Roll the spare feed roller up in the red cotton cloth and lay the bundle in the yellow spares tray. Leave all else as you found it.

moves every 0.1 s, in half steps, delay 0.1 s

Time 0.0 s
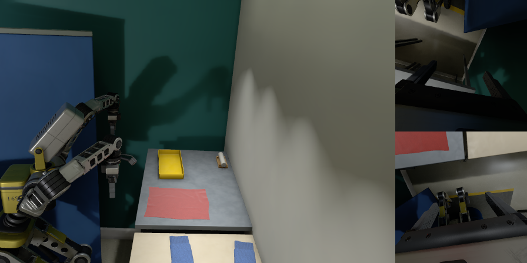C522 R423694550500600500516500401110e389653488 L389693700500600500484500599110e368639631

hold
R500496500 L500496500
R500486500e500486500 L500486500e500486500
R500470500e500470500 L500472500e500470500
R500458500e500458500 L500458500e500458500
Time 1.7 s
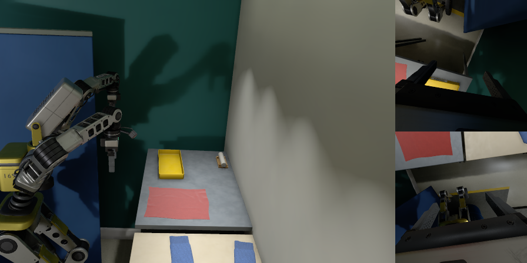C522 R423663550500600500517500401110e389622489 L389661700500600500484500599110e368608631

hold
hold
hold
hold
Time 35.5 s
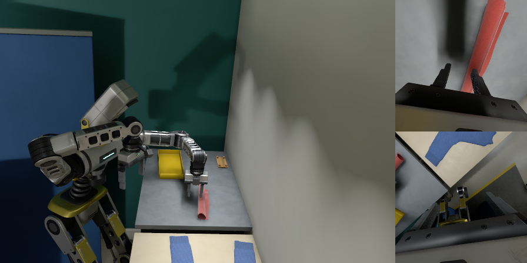C522 R449662515500600500458500409110e386621483 L514725593501600499600499499048e491680661

L546508504
L552510504
L549516504
L541524505
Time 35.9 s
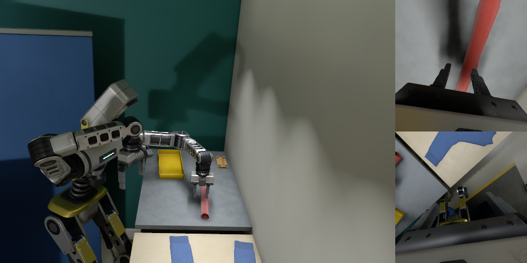C522 R449662515500600500458500409110e386621483 L524726594501600499600499500048e491680658

L528526503e504500488
L517520500
L507514500
L502512501
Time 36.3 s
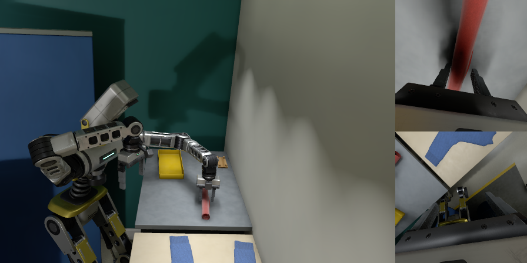C522 R449662515500600500458500409110e386621484 L528731594500600500600500499048e492680657

L502508501
hold
hold
L500500500500500500460
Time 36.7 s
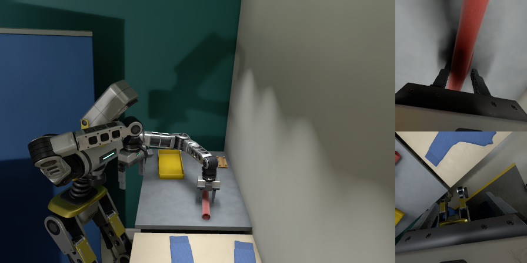C522 R449662515500600500458500409110e386621484 L528732594500600500600500499048e492681657

L500500500500500500460
L500500500500500500460
L500500500500500500490
L500494500500500500490
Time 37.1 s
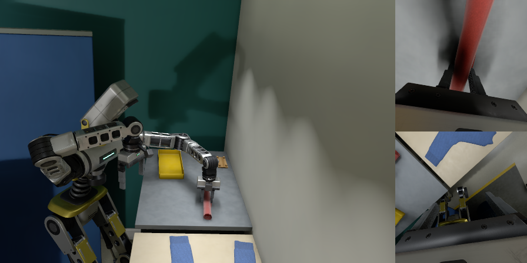C522 R449662515500600500458500409110e386621484 L528732594500600500600500499034e492681657

L498470503500500500490
L494442511
L487418528
L480412545
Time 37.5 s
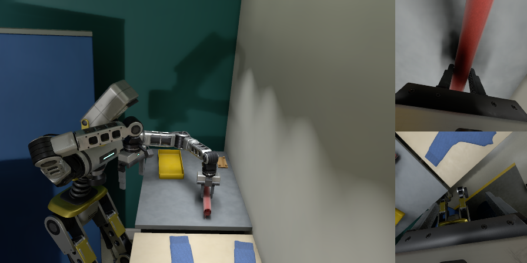C522 R450662515500600500458500409110e386621484 L526719598500600500600500499034e491677660

L469434566500498500500
L460462585500496500500
L454484596500496500500
L453494597502496501500
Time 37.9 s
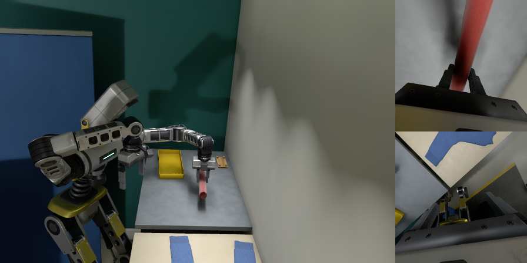C522 R450662515500600500458500409110e386621484 L519712614501600499600499501034e485674676

L453500597502496501500
L454500596502496501500
L453500597499496502500
L453500597499496502500
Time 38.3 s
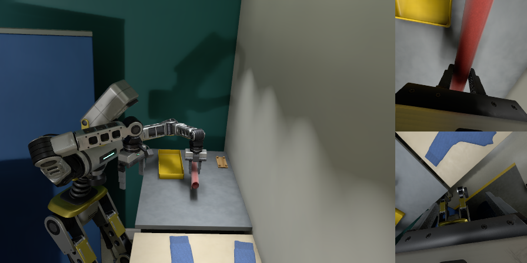C522 R450662515500600500458500409110e386621483 L509712635501600500600499504034e470672694

L453500597500496500500
L454500596500496500500
L453500597502496501500
L453500597502496501500e399484543
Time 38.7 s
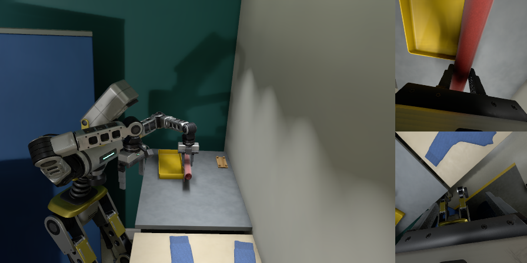C522 R450662515500600500458500409110e386621483 L497713658500600500600500508034e449668707

L453498597500496500500
L454498596500496500500
L454500596502496501500
L456500590502496501500
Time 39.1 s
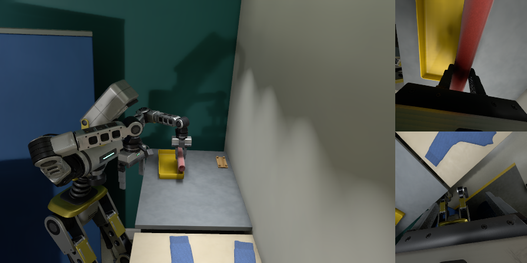C522 R450662515500600500458500409110e386621483 L487713678500600500599500511034e427665713

L467498572500496500500
L475498551
L488498526
Le494508501
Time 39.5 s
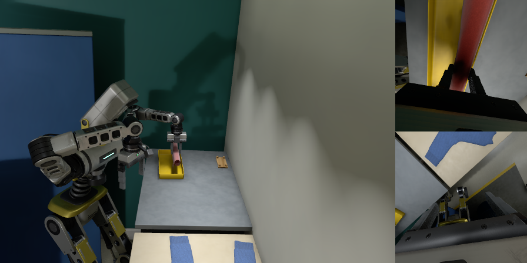C522 R449662515500600500458500409110e386621483 L483713687500600499599500512034e415663713

hold
L500500500
hold
hold
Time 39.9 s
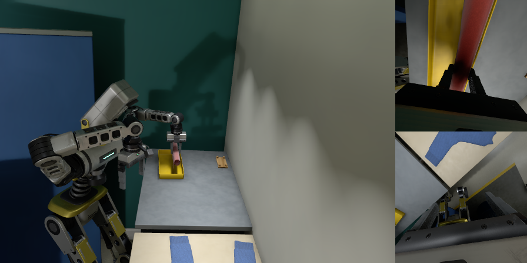C522 R450662515500600500458500409110e386621483 L483713688500600500599500512034e415665713

hold
hold
hold
hold
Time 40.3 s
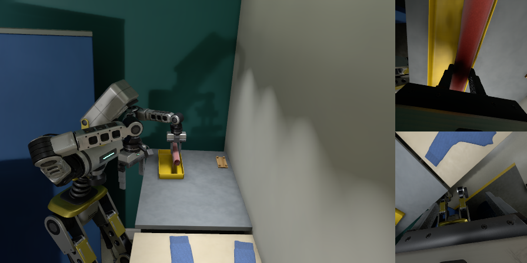C522 R450662515500600500458500409110e386621483 L483713688500600500599500512034e415665713

hold
L501524498
L500548497
L488556496
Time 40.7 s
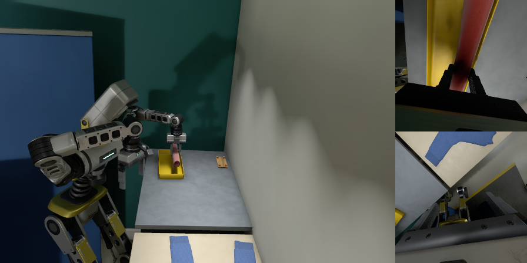C522 R450662515500600500458500409110e386621483 L483720687500600500599500512034e415664713

L475550497
L464542496
L459534495
L464528496
